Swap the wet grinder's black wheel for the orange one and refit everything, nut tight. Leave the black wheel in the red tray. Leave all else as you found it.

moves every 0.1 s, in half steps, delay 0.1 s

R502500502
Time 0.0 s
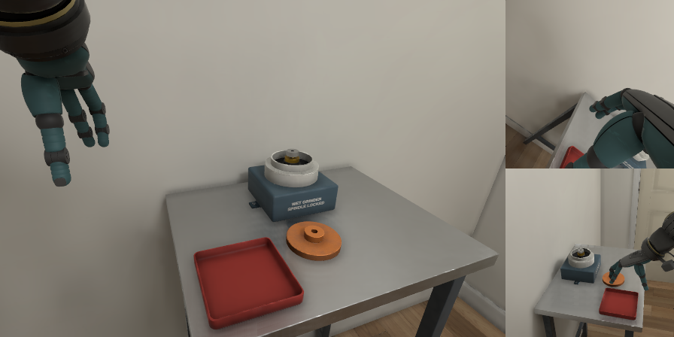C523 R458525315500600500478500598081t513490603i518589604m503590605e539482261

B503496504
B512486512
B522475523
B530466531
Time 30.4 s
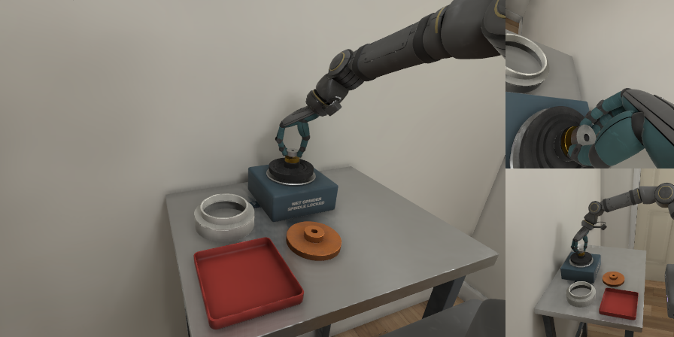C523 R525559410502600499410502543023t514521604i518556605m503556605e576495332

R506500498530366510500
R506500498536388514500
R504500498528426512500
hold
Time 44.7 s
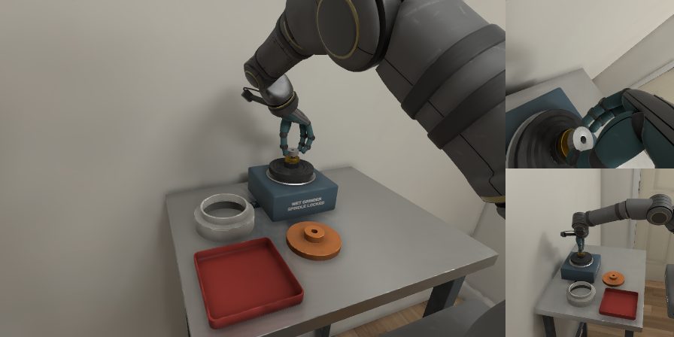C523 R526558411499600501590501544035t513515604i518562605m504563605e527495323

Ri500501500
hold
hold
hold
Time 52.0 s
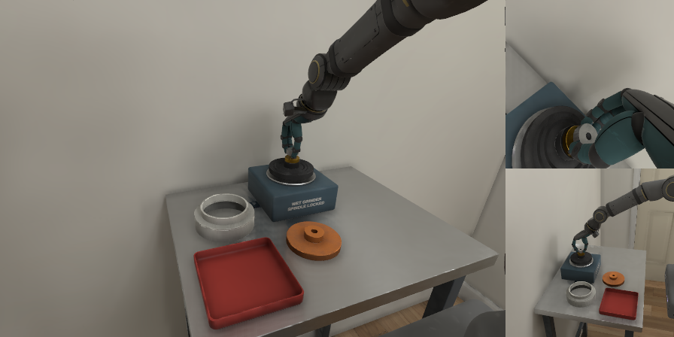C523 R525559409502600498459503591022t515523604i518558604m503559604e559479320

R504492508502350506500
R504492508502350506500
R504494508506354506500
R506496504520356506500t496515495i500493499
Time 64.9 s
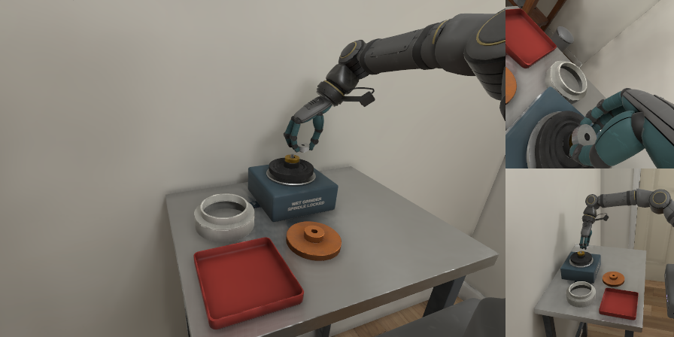C523 R533555404499600506402500482022t513522604i518557605m503557605e577500336

R589566413498534500500
R585578417498532500500
R581586421498530500500
R575594427498528500500
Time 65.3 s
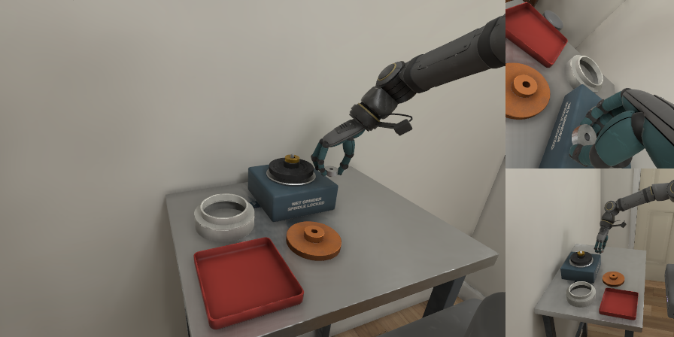C523 R547565391500600507400500501022t513522604i518557605m503557605e590490321

R569600433498526500500
R554600446500520500500
R540592460500514500500
R522572476500508500500
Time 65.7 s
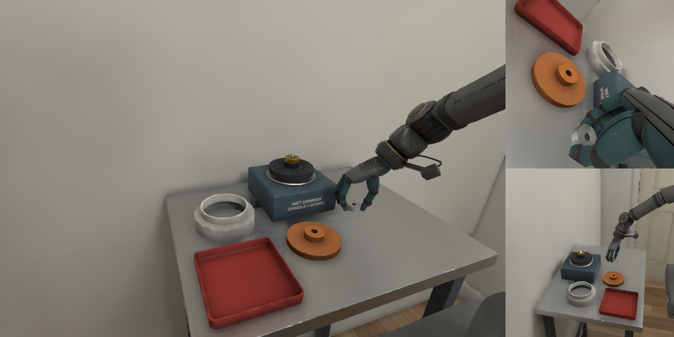C523 R557581380501600506401500514022t513522604i518557605m503557605e597489314

R512550488
R504528496
hold
hold
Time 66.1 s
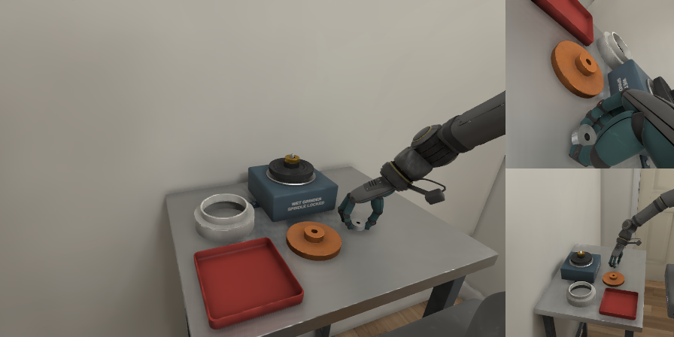C523 R560589378501600506401500517022t513522604i518557605m503557605e601493315

hold
R500500502500502500500t501512497i499493498m501495499
Rt500504499i500498499m500498499
R500496500t500499500i500501500m500501500
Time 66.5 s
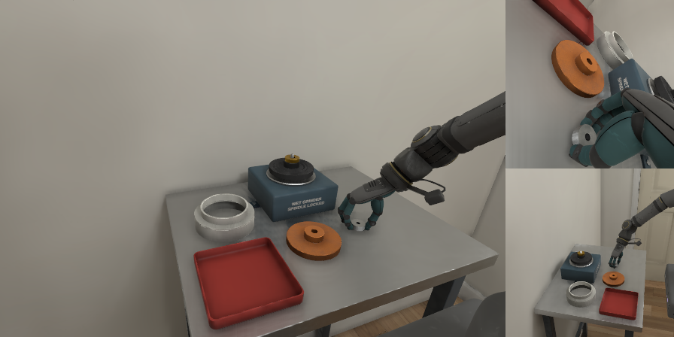C523 R560589378501600506401500517023t513522604i518557605m503557605e601493315

R498490502t500499500i500501500m500501500
R492466508t500498500i500502500m500502500
R484438514t500498500i500502500m500502500
R478408522498502500500t500494500i500506500m500506500
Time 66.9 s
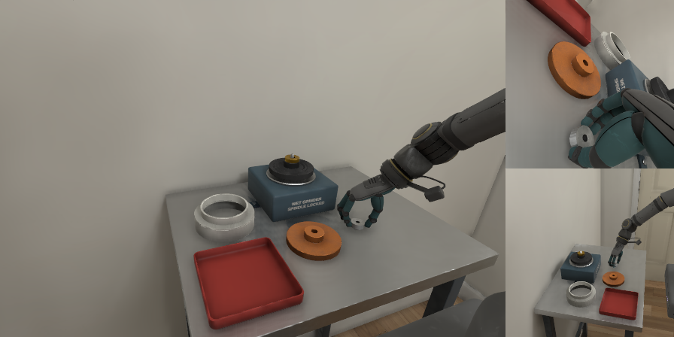C523 R559588378501600506402500518027t512520604i518559605m503559605e600492314

R472390526498504500500t500489500i500511500m500511500
R470396526498504500500t500485500i500515500m500515500
R468408528498504500500t500482500i500518500m501517500
R460416538498506500500t500484500i500515500m501515500
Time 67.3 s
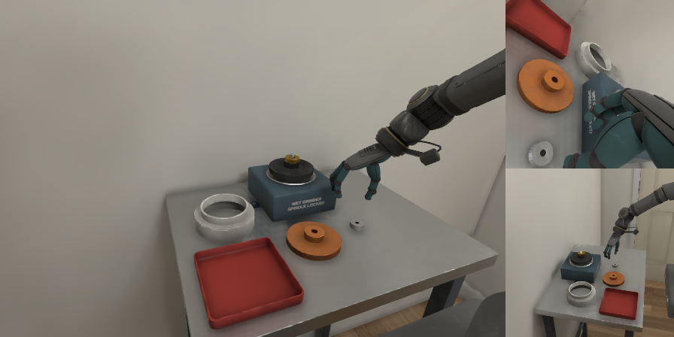C523 R555570382501600506402500520052t512507605i518572605m503572605e594485311

R448418550496508500500
R436424557496510502500
R429432563496510502500
R431448563496510502500
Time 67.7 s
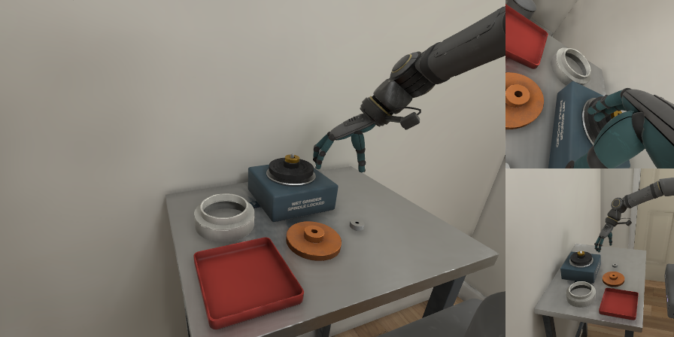C523 R548559389501600504403500523077t512494604i518584605m504584605e588483313

R431464563498510502500
R425482569498510502500
R417492575496512502500
R423504569496512500500
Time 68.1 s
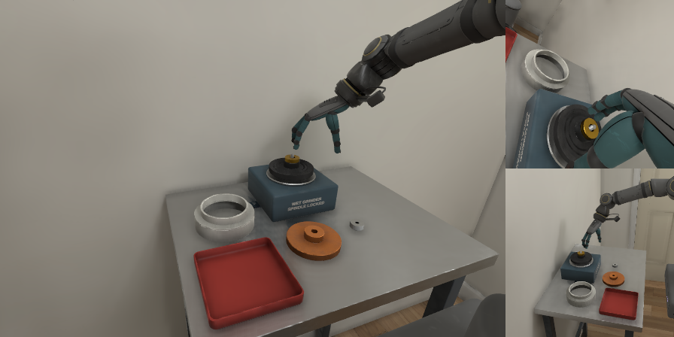C523 R535552401500600501404500529078t512494604i518584605m504584605e582485321

R438510555498510500500
R462510534
hold
hold
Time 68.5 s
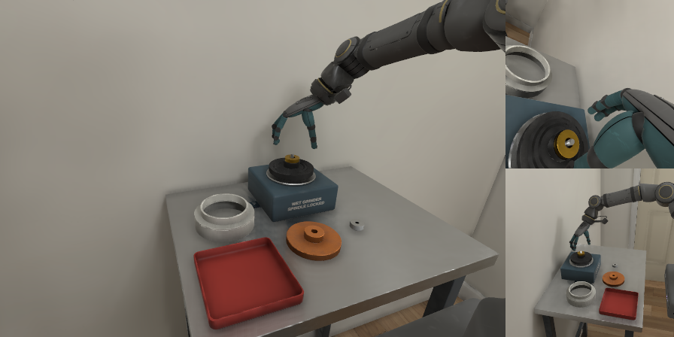C523 R526553409500600500406500534078t512494604i518584605m504584605e575491330

hold
R500500502
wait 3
R500512500t500506500i500493500m500494500
R498524500t500511500i500488500m500489500
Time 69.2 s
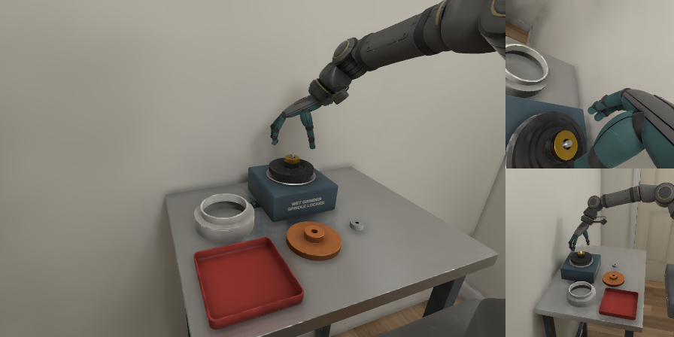C523 R525553410500600500406500534078t512494604i518584605m504584605e574492331

R498536500t500511500i500487500m500488500
R498540500t500510500i500488500m500488500
R500538500t500511500i500487500m500488500
R500528500t500511500i500488500m500488500
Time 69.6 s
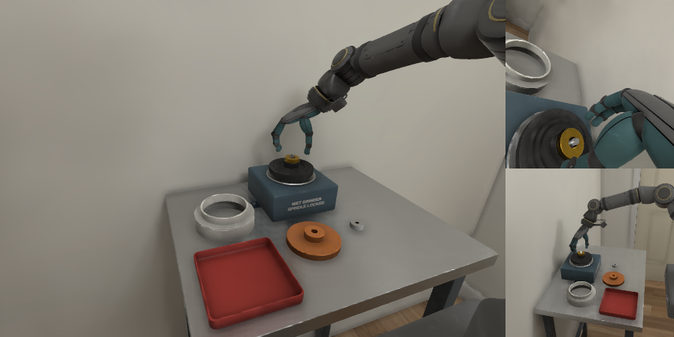C523 R525557410500600500406500534056t512505605i518572605m504573605e575493332

R500518500t500510500i500488500m500488500
Rt500510500i500490500m500488500
Rt500501500i499500500m500495500
Rt501503499i499498499m500500499
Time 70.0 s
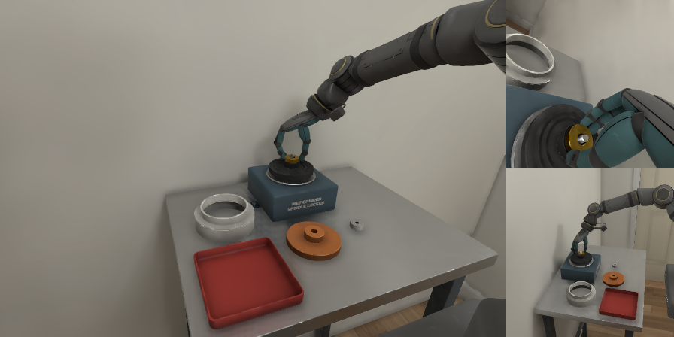C523 R525562410500600500406500534031t512515605i518558606m504558606e575494332

Rt501509498i499495498m500499498
Rt501514497i500491498m500497498
Rt501514497i500490498m500496499
Rt501514497i500489498m500494499
hold
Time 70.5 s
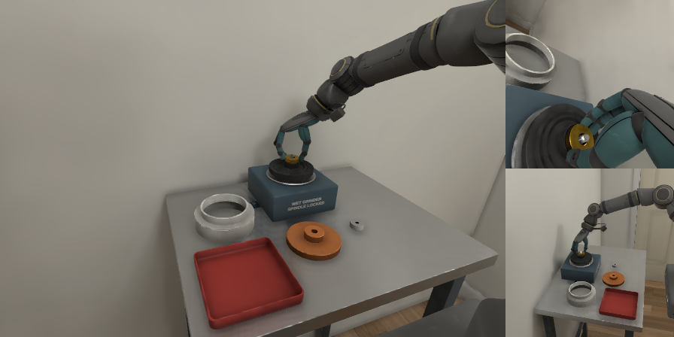C523 R525562410500600500406500534029t513516604i518558606m503558605e575495332

hold
R500490502t500514497
R502478500
R502464500
R502454500
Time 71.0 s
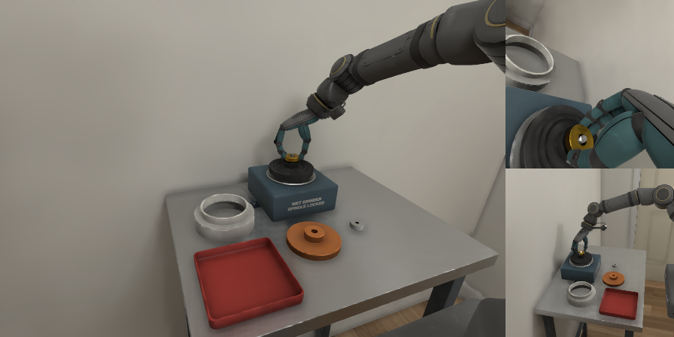C523 R525560410500600500406500534029t512516604i518557606m503558606e575494332

R500462500
hold
hold
hold
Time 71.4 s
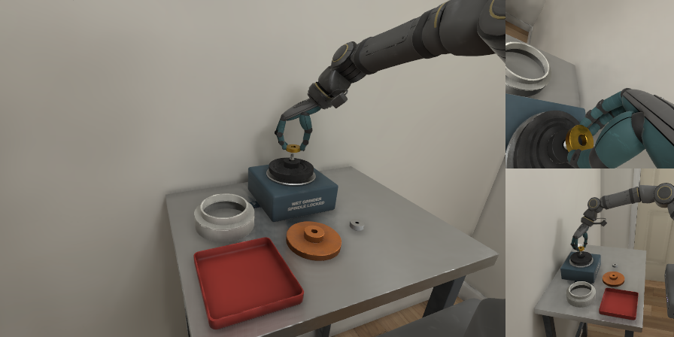C523 R525555410500600500406500534029t512516604i518557606m503558606e575492331

hold
R506468500
R512442498
R526436496500502500500
R544450492
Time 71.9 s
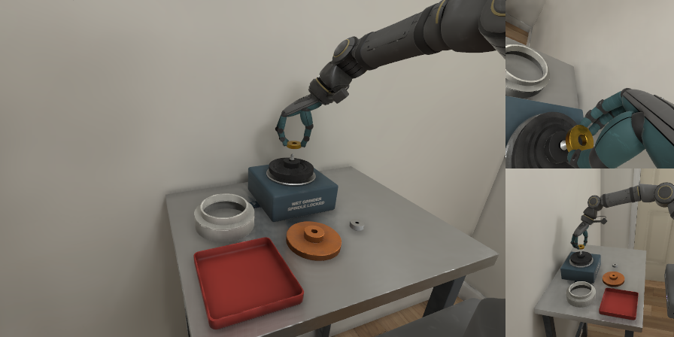C523 R526551410500600500406500534029t512516604i518557606m503558606e574491330

R576470489498504500500
R606488485498506500500
R628506481500508500500
R636526479500508500500
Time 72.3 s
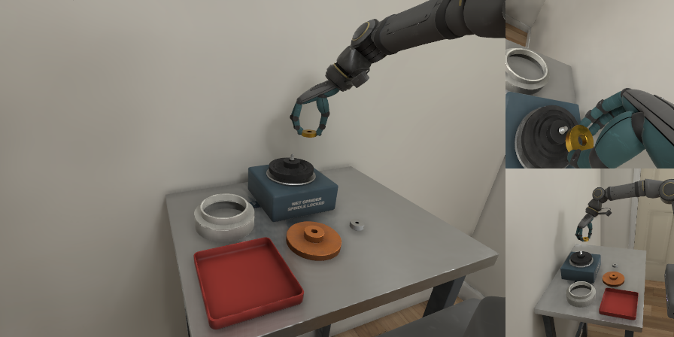C523 R536545408500600500407500536029t512516604i518557606m503558606e578488326

R628550479500508500500
R614572481500508500500t502514497
R586596487
R560614490
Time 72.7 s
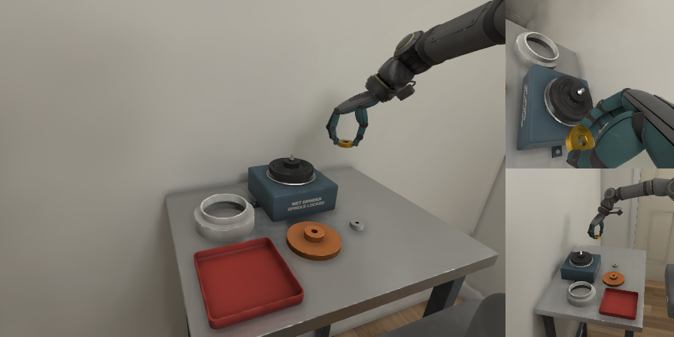C523 R557552405500600500408500540029t512516604i518557606m503558606e587488321

R538630494500502500500
R526638494e538560524
R518632496
R512618496
